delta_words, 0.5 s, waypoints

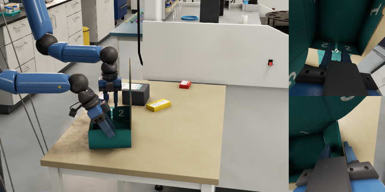R -134 678 1367, 49 87 2, 4 0 -100, 44. L -149 668 1594, 0 100 0, -100 0 -4, 30. Base. Camera 746, 0 37 93, 100 1 0

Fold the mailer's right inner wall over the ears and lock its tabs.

R right 12 down 30 near 6 tipright 6 close 22 L right 2 down 10 away 1 tipaway 0 open 1 B500500500
